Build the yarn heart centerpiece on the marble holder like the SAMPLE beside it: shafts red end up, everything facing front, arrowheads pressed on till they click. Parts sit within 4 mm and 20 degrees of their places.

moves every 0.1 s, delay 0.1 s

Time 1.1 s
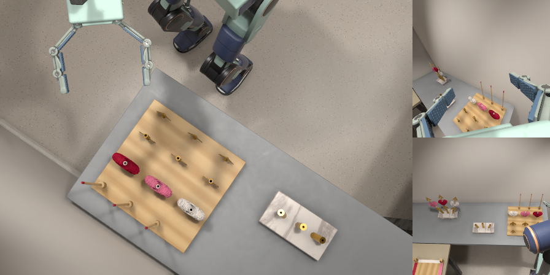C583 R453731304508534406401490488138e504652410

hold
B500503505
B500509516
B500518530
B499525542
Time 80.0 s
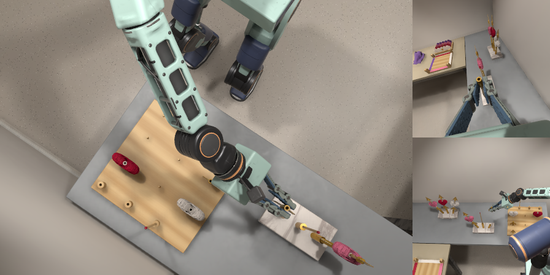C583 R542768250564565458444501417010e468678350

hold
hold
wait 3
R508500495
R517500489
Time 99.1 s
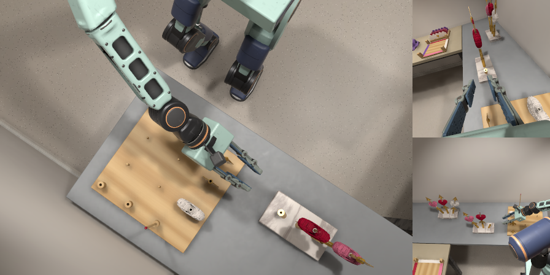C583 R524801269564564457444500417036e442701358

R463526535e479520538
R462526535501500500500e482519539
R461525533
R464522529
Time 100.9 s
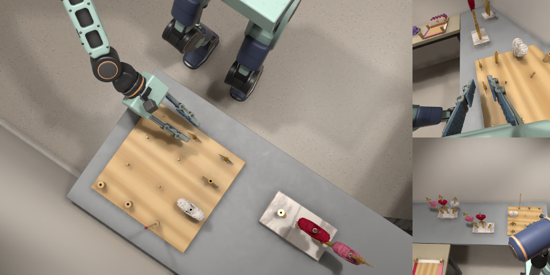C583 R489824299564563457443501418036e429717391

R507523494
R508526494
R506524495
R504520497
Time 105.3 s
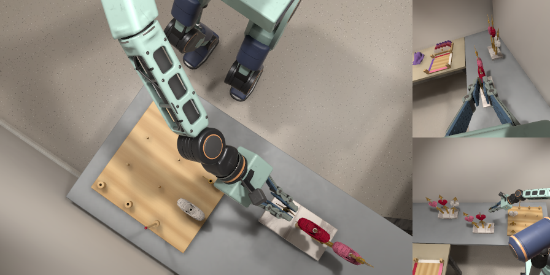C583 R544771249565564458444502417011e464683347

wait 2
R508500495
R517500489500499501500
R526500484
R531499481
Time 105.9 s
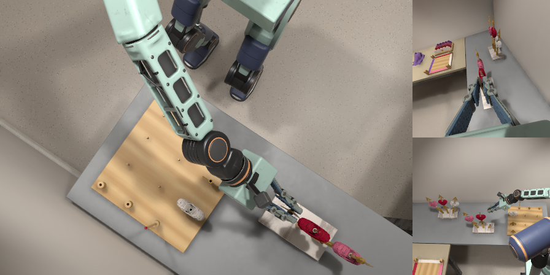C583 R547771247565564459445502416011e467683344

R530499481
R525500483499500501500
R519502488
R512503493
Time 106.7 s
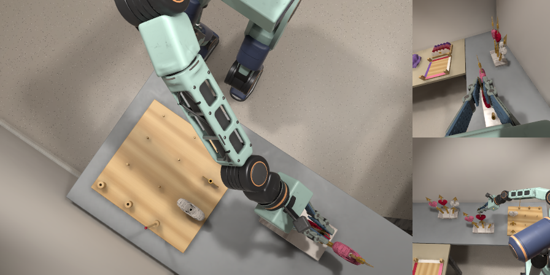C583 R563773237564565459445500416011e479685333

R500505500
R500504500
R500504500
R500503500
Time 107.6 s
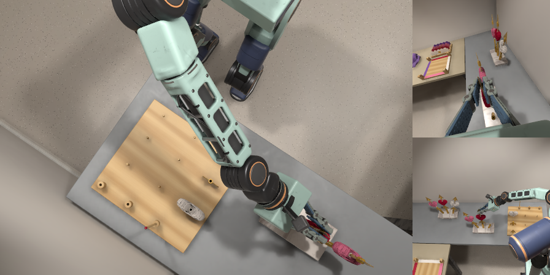C583 R563776237564565459445500416011e478686332

R500507500
R500507500
R500508500
R500510500
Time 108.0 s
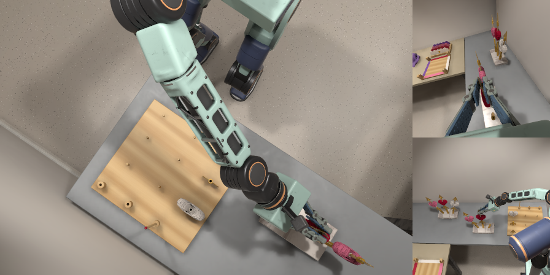C583 R563777237564564458445500416011e477687331

R500511500
R500510500
R500512501
R500514500
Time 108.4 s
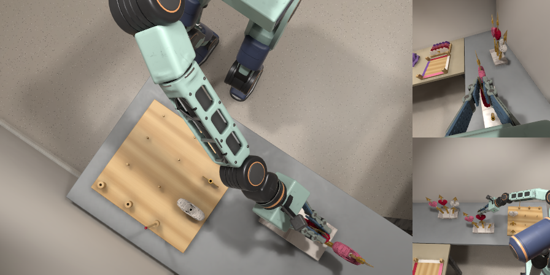C583 R563779237564564458445500416011e477689330

R500516500
R500501498500500500500
R500500500501500501500
hold
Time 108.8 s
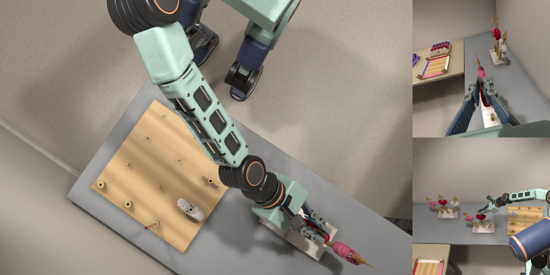C583 R562779236564564457445500416011e476689330

hold
R500501500
hold
R500501500501500500523
R500501501
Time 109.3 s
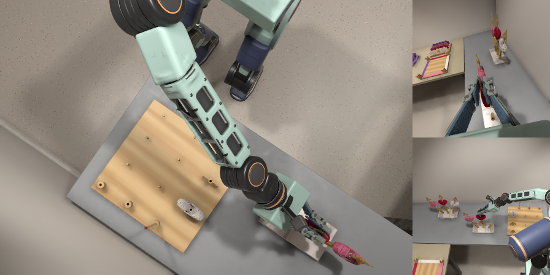C583 R563779237564564458445500416011e477688330

hold
hold
hold
hold
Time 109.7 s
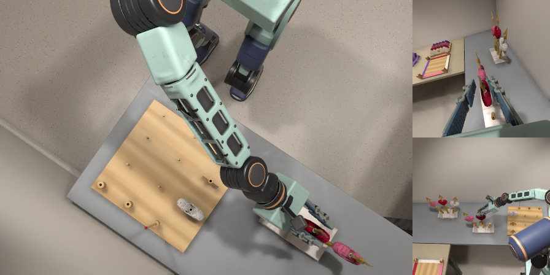C583 R563780237564565459445500416034e477688330

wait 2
R494494504
R486487509
R474483514
R466485517
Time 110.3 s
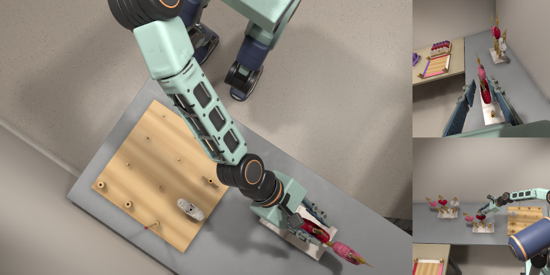C583 R560777239564565458445500416034e475686333

R457497516501501501500
R452510513501502501500
R451518511501502500500
R451521510501502500500e471515515
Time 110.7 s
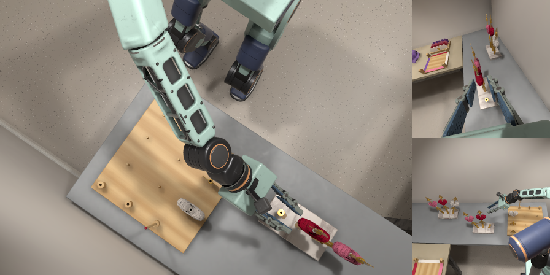C583 R542775245562565457444500417034e467683344

R450522510501502500500
R451522510501502501500
R451522510502502501500
R451522510502502501500
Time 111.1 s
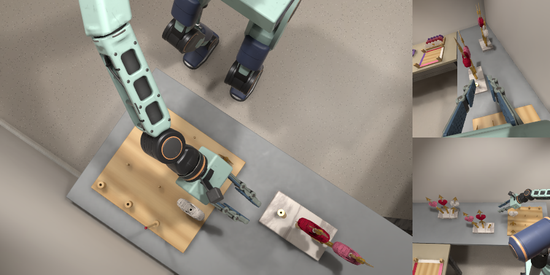C583 R521784249561566456441501419034e454689351

R451522510501502500500
R450522510501503500500e479518515
R450522510501503501500
R450522509501502501500
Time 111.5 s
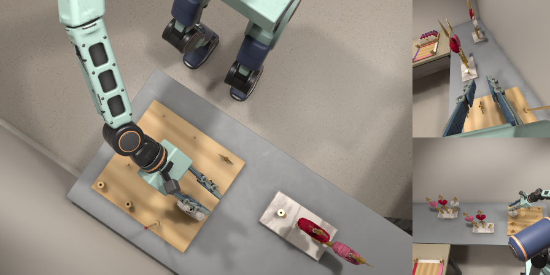C583 R499794254560566455438502421034e446696357

R451522510501502501500
R450522510501503501500
R452522506
R454523500501502501500e488525501
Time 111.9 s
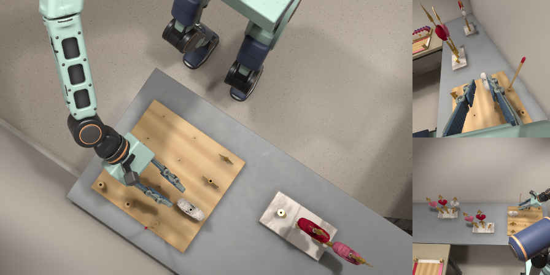C583 R478803258557568454435502424034e439703362

R459523492501503501500e491526494
R467521487
R477517484501502501500
R484513484
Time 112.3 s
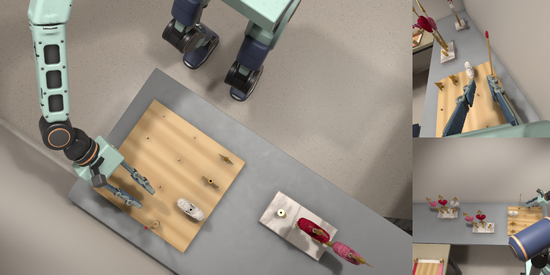C583 R460813255556568453434503425034e435715360

R490509488
R494505492
R497502496
hold
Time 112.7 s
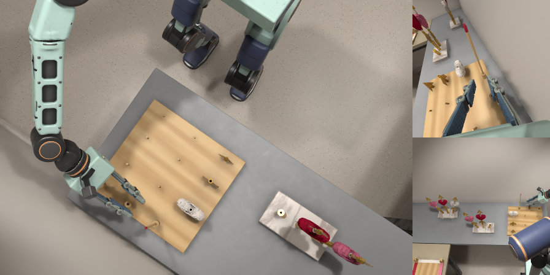C583 R455817250555569453433503426034e436720355

hold
hold
hold
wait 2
R506504494
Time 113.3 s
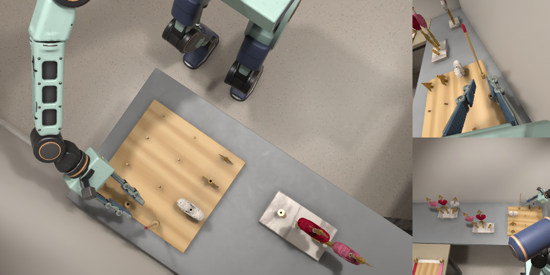C583 R455817250555569453433503426034e436720355

R513508487
R520513481
R522514479499501500500
R520513481
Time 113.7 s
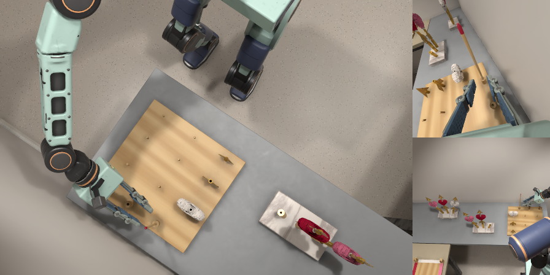C583 R461821244555569453433503426034e438723350

R516510485
R511507490
R506504493
hold
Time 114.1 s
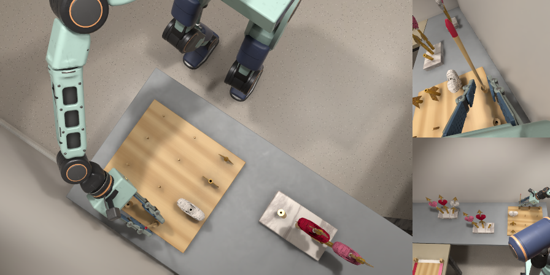C583 R467825238554569452432502427034e440726344

hold
R500500501500500500466
hold
hold
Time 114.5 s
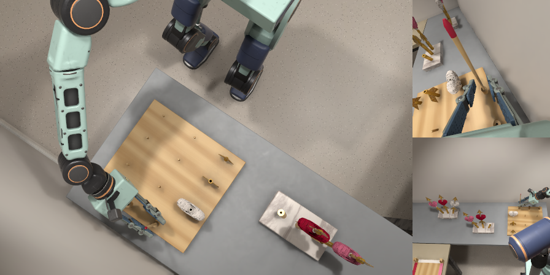C583 R468826237554569452432502427030e440727344

hold
hold
hold
hold
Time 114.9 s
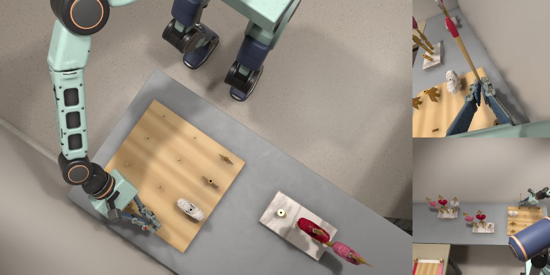C583 R467826237554569452432502427005e440727344

hold
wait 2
R500490500
R500479500
R500468500e501480506
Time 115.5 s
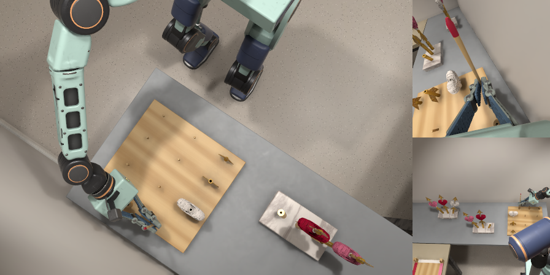C583 R467824237554569452432502427004e440726344

R502462499
R511459496499499498500
R523463492498498497500
R535474493497497496500
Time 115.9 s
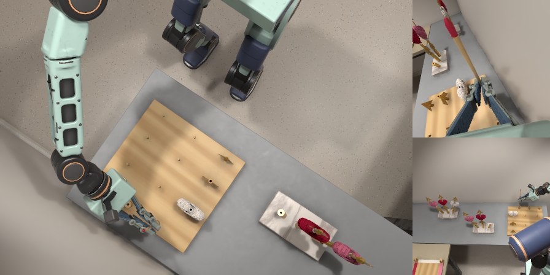C583 R469808237555568451432502427005e442716346

R545483497496496495500
R547497509495496495500
R546506520495496495500e487510515
R544513527495497494500
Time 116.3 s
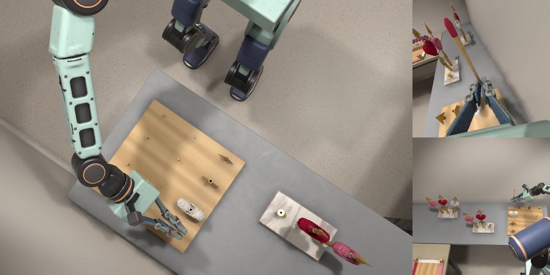C583 R487801236561562451436502423005e443712347

R543516529496496494500
R541516529496496494500
R541516529496496494500
R537514527496497495500
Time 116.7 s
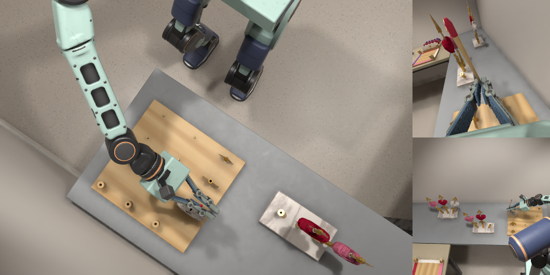C583 R506807249568553450440502420005e436720355

R532512523497497496500
R527510519497497497500
R520508514498498497500
R514506510499498498500
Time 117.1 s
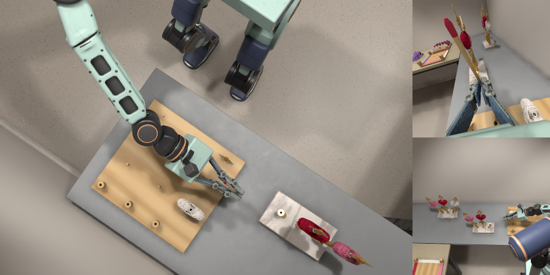C583 R520812259573546450443501418005e432732359

R508504506
R503502503
R501501501500500500500
R500500500
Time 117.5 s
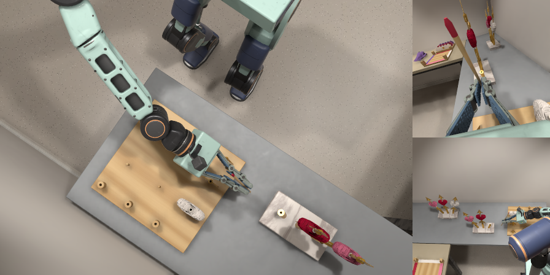C583 R525814262575544451445501417005e431735360

hold
hold
hold
hold
R507498495
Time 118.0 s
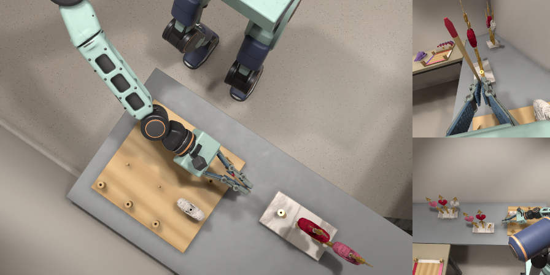C583 R525814262575544451445501417005e431735360

R516495489
R525493483
R530491480
R530491481
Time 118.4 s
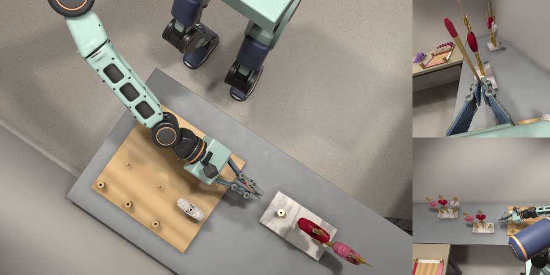C583 R532812257575545451445502416005e434735354

R526492483
R518496488
R513500492
R507503496
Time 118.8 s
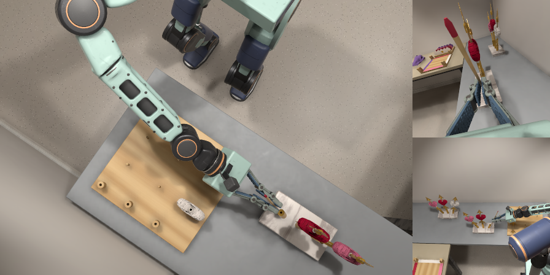C583 R542809251575545451445502417005e439734344

R503504498
R501504499
R501504499
R501505499
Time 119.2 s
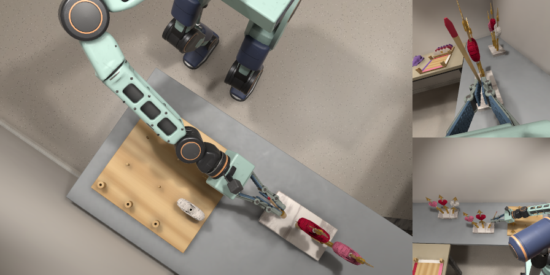C583 R544811250575545451445502417005e440736342

R501505499
R501504500
R501503500
hold
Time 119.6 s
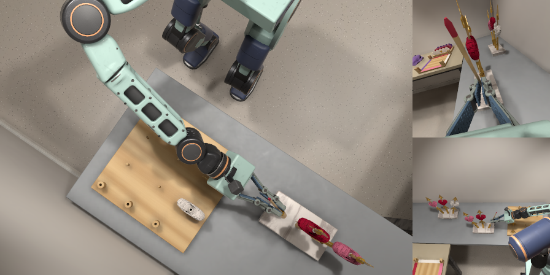C583 R544813249575545451445501417005e440738341

hold
hold
R502509499
R505517497
R506520496
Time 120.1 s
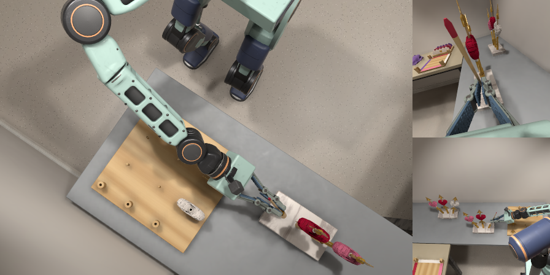C583 R545815249575545451445501417005e441739341

R505517497
R504512498
R503508499
hold
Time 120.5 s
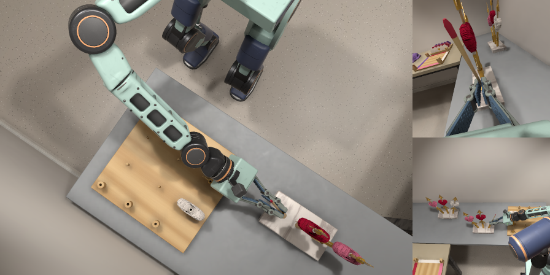C583 R547822248575545451445501417004e442746339

hold
R500502500500499500530
hold
hold
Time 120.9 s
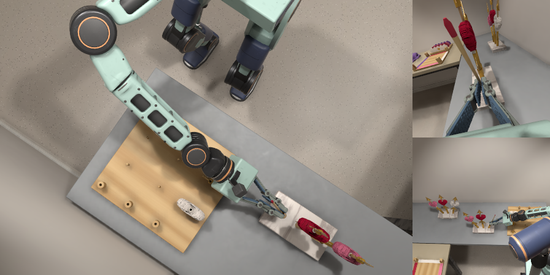C583 R547822248575544451445501416005e442747339

hold
R500499500
hold
hold
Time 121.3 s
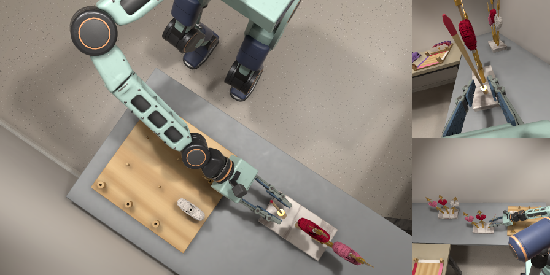C583 R547823248575544452446501416036e442747338

hold
R493496505
R484491510
R472486516
R464485518501500501500e483478528
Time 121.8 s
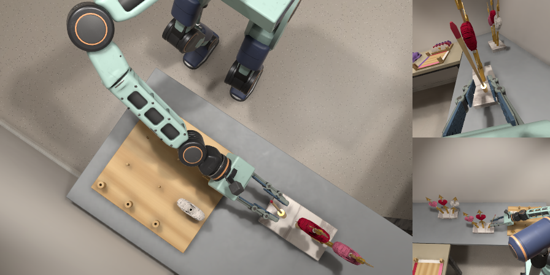C583 R544821250575545451445501416036e440745341

R457486517504501505500e488462525
R452489515506501508500e497448517
R450496515507500510500e503445513
R451502516507500510500
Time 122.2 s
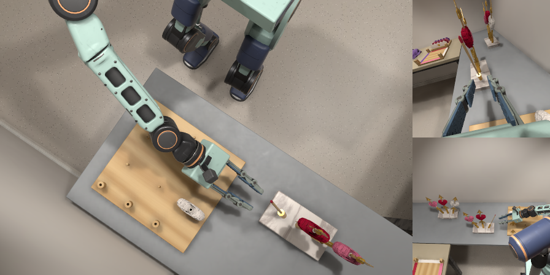C583 R526815257571551452444501417036e435729352

R456507518507500509500
R463510519506500508500
R472511516505500507500
R478510513504501506500
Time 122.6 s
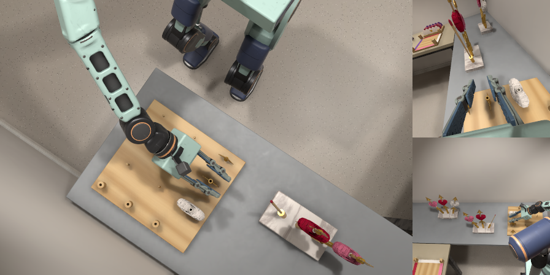C583 R507817264564564458444501417036e437713356

R486507508503501504500
R492505505
R496502502501500501500
R498501501
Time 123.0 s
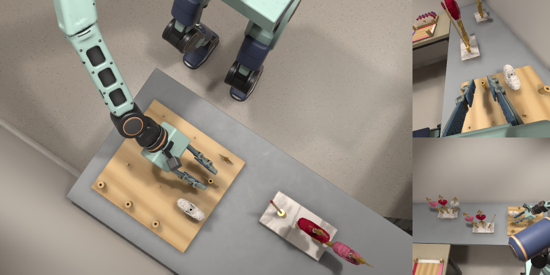C583 R500820269559570460443501418036e439709357

hold
hold
hold
R503507498
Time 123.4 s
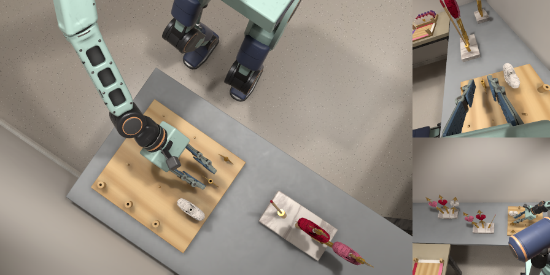C583 R499821269559570460443501418036e439709357

R506516496500499500500
R509523494
R509526494
R506525496499500501500
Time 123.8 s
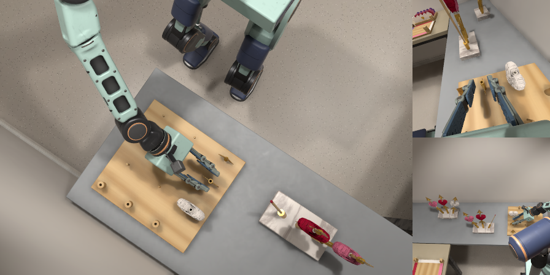C583 R502828267559570461444502417036e438714354

R504521498
R502513499
R501508499
hold
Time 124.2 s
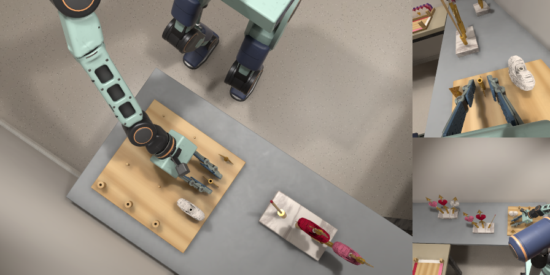C583 R504836266559570460444501417036e438722350

R500501500
R500500501500500500464
hold
R500500500
